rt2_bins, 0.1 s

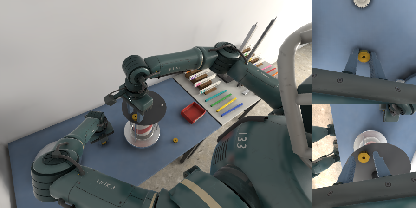R 408 150 293, 1 0 -100, 97 23 1, 40. L 511 274 14, 1 1 -100, 1 -100 -1, 24. Base. Camera 122 315 766, 47 -43 -77, -56 -82 11

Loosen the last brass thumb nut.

0 128 128 126 128 128 128 214 128 128 128 128 128 128 209 128 128 128
